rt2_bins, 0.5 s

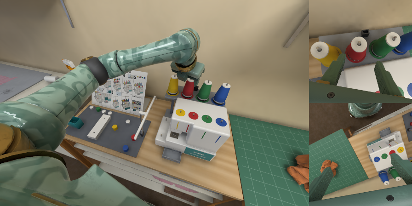R 323 -129 644, 0 0 -100, 0 100 0, 110. L 580 124 358, 55 -9 -83, -17 -99 -1, 56. Base. Head 30 45. Camera 127 41 646, 62 35 -70, 50 -87 0

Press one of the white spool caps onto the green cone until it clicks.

0 128 128 128 128 128 128 0 87 207 94 128 131 160 126 128 128 128 128 128
